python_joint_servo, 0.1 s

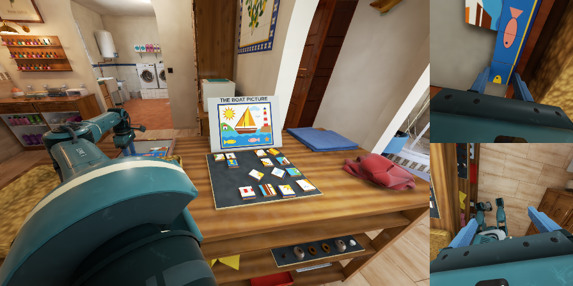R joints 161 37 -125 90 -38 106 -136, 357 -214 398, 0 0 -100, 0 -100 0, 110. L joints 91 113 -97 46 -87 85 -93, 49 806 30, -1 1 -100, -45 -89 0, 49. Torso joints 350. Base. Head 57 30. Camera 79 76 443, 47 73 -50, 84 -55 0
right.servo_j([2.816, 0.641, -2.174, 1.573, -0.656, 1.857, -2.381])
right.gripper.move(0.110)
left.servo_j([1.590, 1.964, -1.692, 0.805, -1.515, 1.490, -1.629])
left.gripper.move(0.049)
torso.move(0.350)
base.move(0.000, 0.000, 0.000)
head.move(0.994, 0.523)

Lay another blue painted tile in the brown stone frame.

left.gripper.move(0.064)
